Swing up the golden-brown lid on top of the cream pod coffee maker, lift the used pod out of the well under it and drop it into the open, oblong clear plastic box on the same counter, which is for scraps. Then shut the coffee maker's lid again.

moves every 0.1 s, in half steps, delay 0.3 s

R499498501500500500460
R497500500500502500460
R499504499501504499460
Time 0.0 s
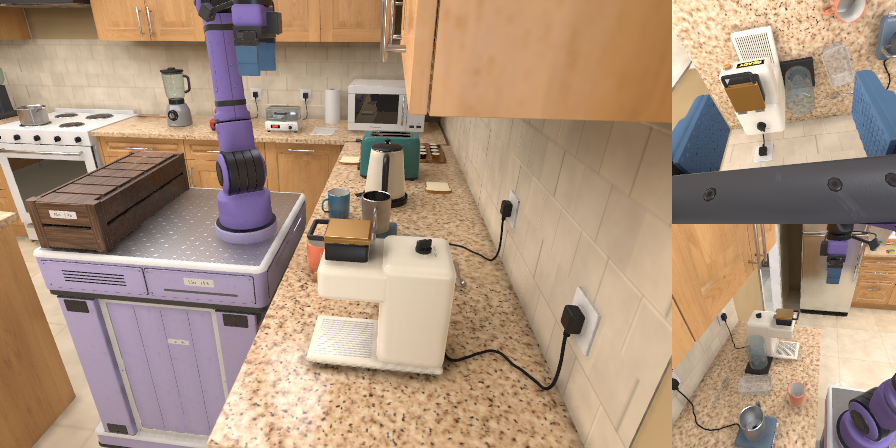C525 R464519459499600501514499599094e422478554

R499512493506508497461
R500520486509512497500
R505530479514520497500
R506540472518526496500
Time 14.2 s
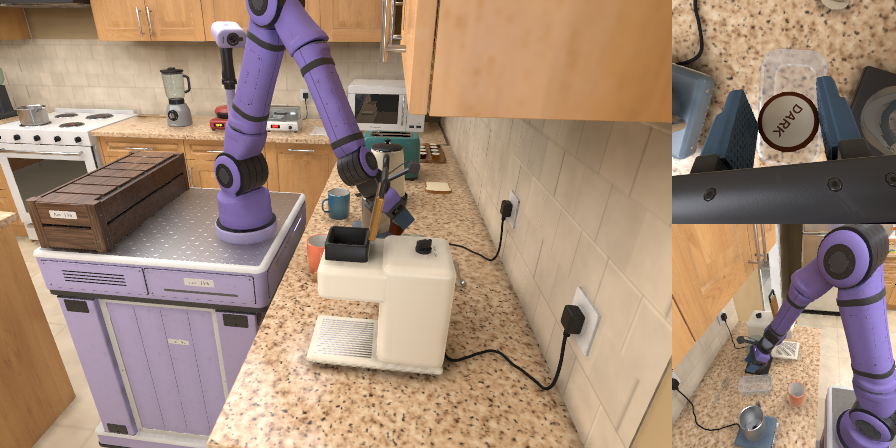C525 R545617485559579519529501404047e473488508

R499516501499502501500
hold
R499500501
hold
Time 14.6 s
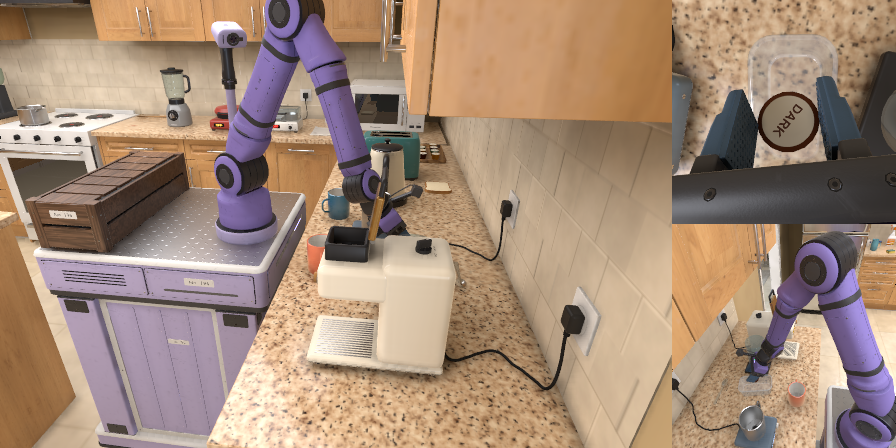C525 R545625485557581516526500404047e479492505

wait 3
R497496500
R499496499
hold
hold
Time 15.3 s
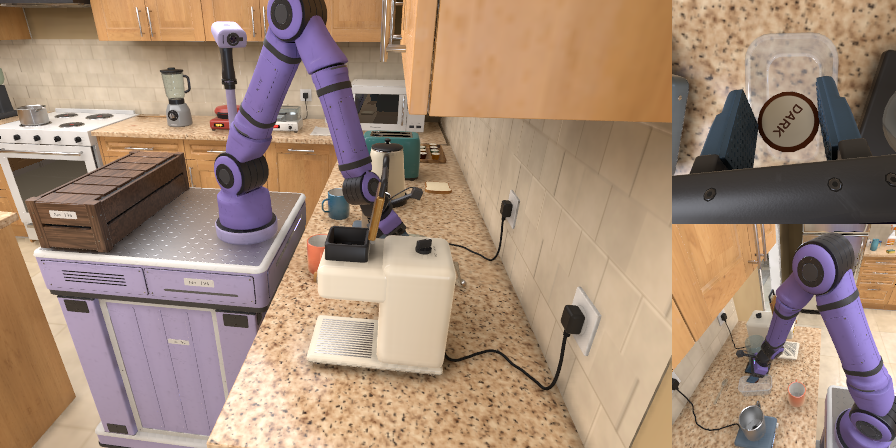C525 R545626485557581516526500404047e479492505

hold
R497506503
R497516503
R497526503499500501500
R497528503
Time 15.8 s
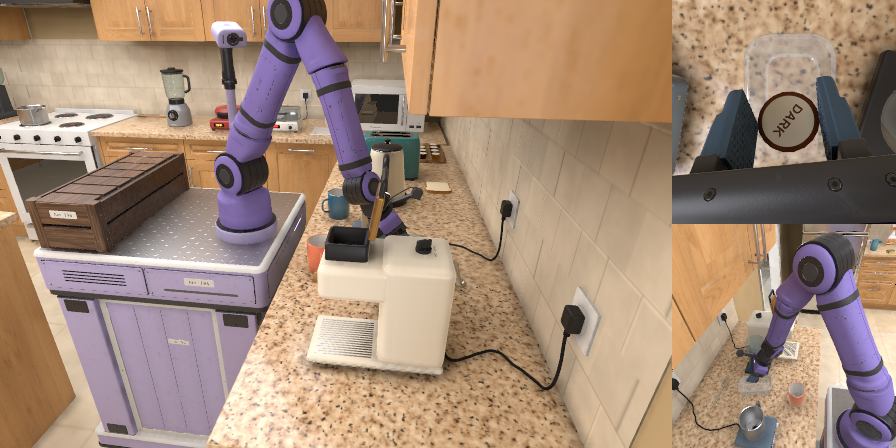C525 R545626485557581516526500404047e480492504

R497522503
R499512501500500500513
hold
hold
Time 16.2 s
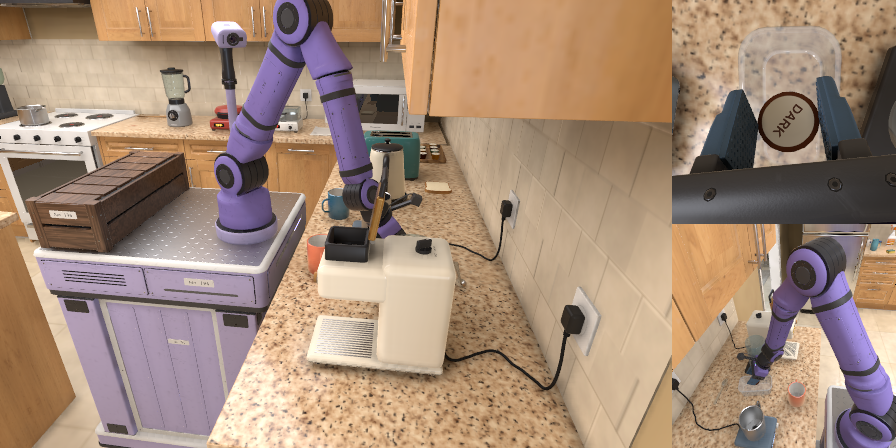C525 R545632485556581515526500403047e484495502

hold
hold
hold
hold
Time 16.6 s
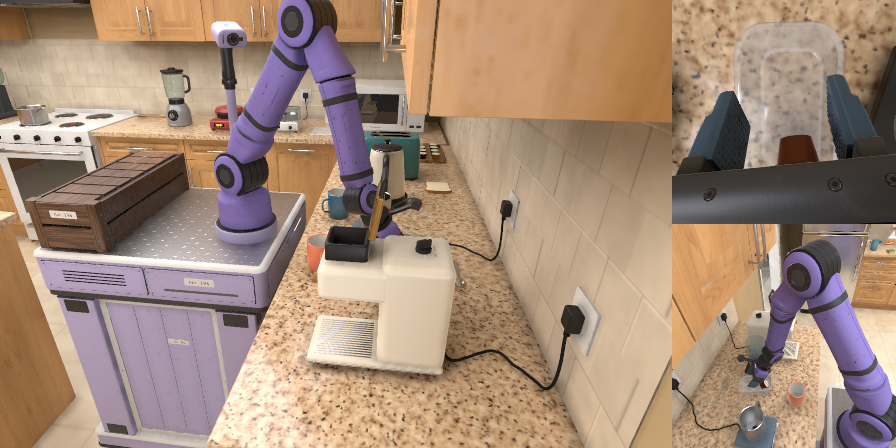C525 R545633485556581515526500404060e485496502

hold
R499488501499498499500
R499474501497496497461
R497452503494490494500
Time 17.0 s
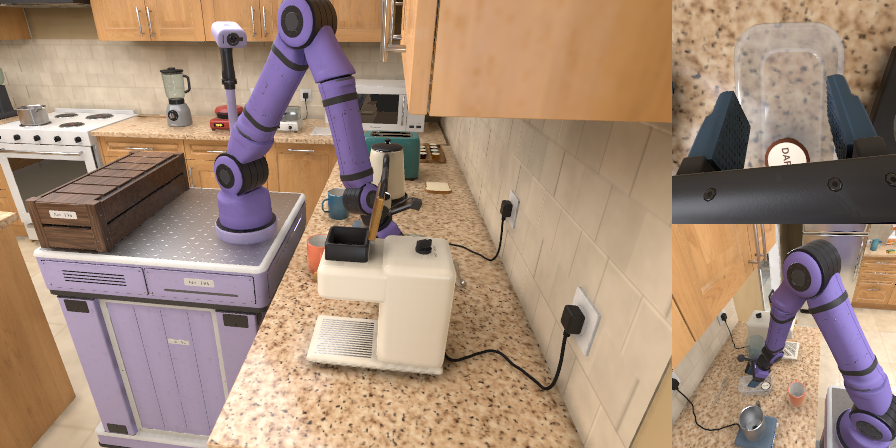C525 R545633485556581515526500404060e485496502

R499430501492486491500
R497408500487482490500
R493398496486478488500
R479398476485474487500
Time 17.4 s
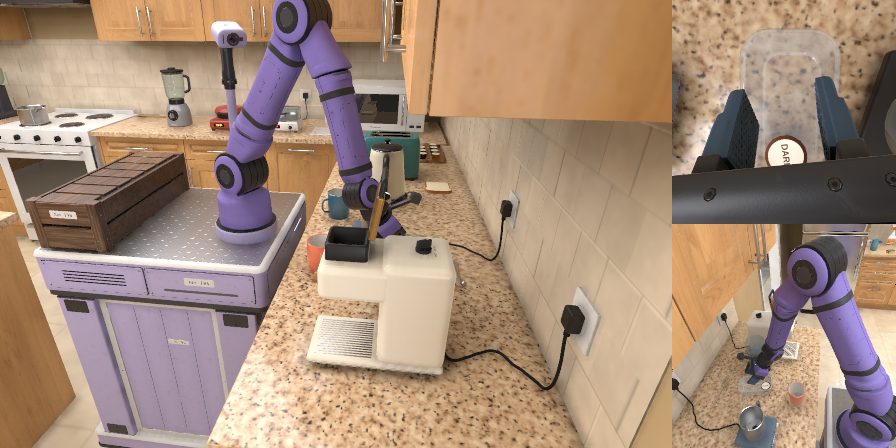C525 R545623485559579516533495406021e478491506

R465412456485474487500
R456422440487476487500
R450432434487476487500
R446434430486476488500
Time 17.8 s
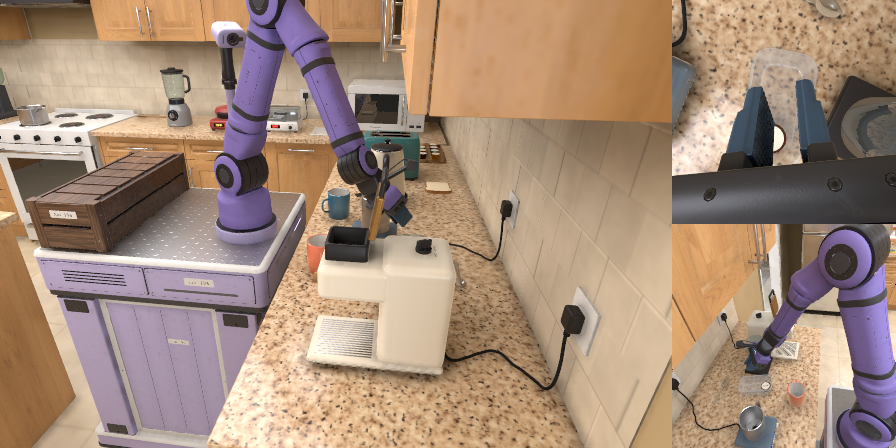C525 R542605481562576518546482413021e461483514

R445436431486476488500
R446432430485476487500
R446434430487476487500
R446436430487476487500
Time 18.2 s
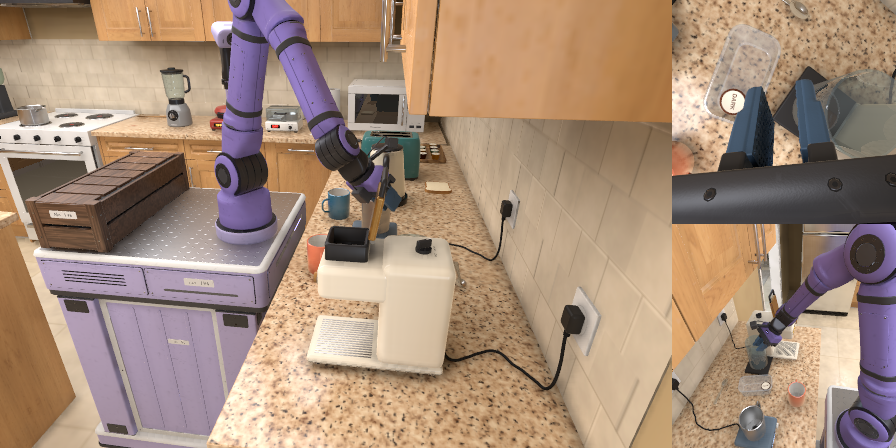C525 R532590467565573522559469425021e452480515

R445434428486476488500
R445434431486476488500
R445434431487476487500
R447434431486476486500
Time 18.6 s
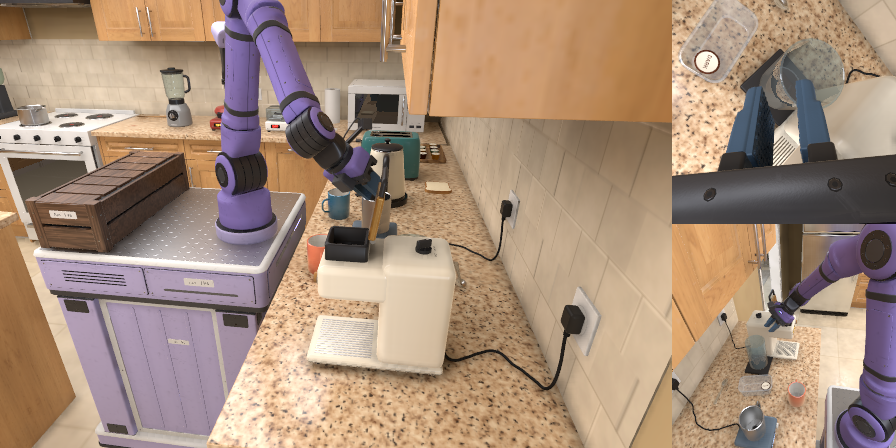C525 R519574449568568527568455443021e448480513

R449436433485478487500
R447436431486476488500
R459438434487476487500
R497452445486474486500
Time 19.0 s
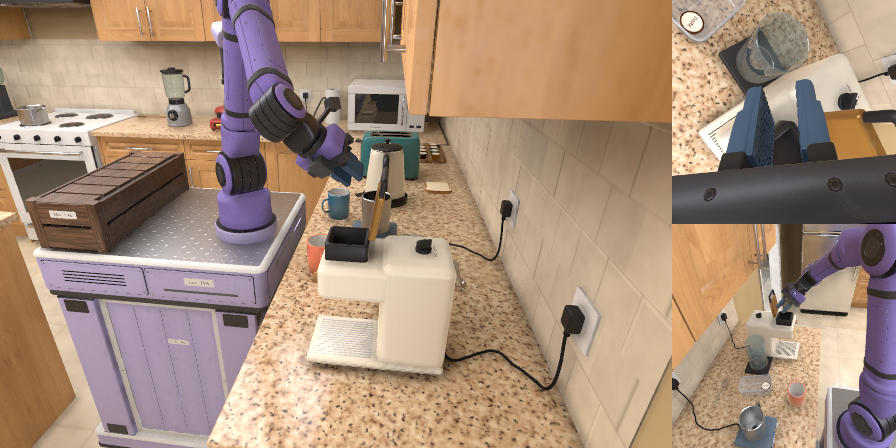C525 R508561436569565532572444459021e447481508

R540468461485474487500
R560484478486478488500
R557494493492486491500
R541496499494492494500
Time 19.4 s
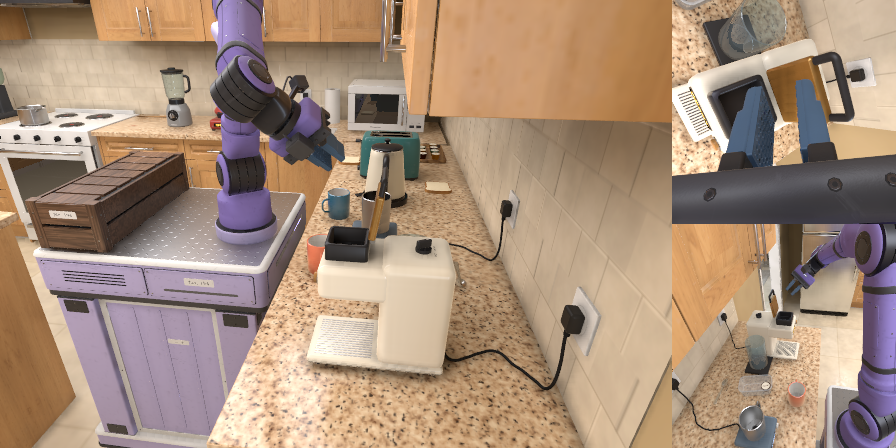C525 R504550422568562538572434479021e450485499

R520496500497496497500
R506496503
R500498503
hold
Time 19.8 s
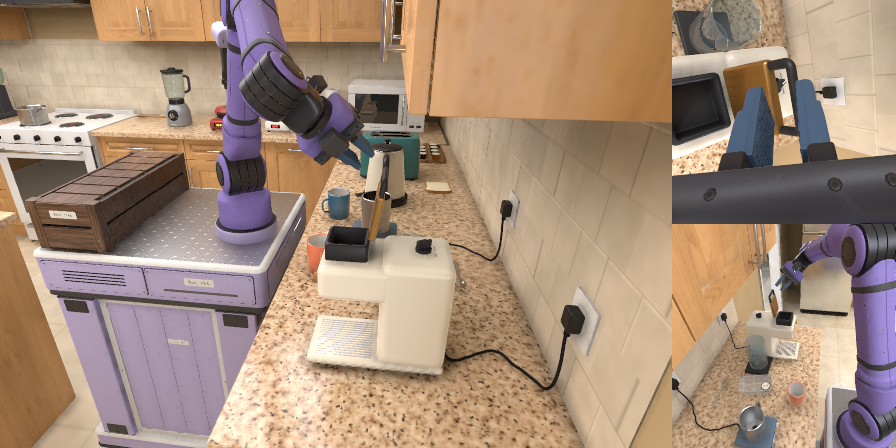C525 R514549419567562541570429490021e454487495

hold
hold
hold
R496498504
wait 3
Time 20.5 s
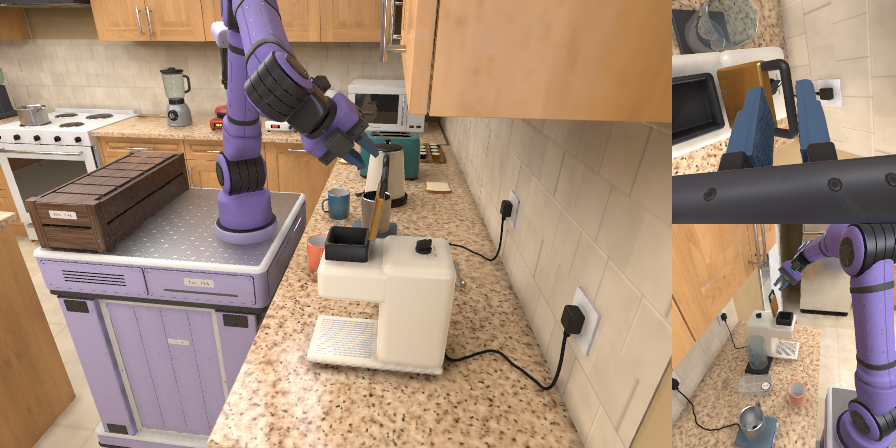C525 R515549419567561541570429490021e454487495

R504502501
R514512500
R526522498e506508483
R531528498e510512479
R523524498
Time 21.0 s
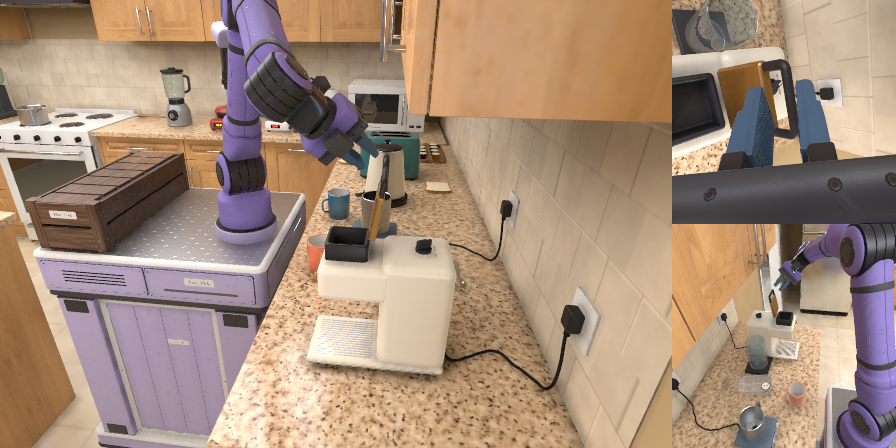C525 R516550419567561541570429490021e455487494

R517516500
R507506502
R503502503
hold
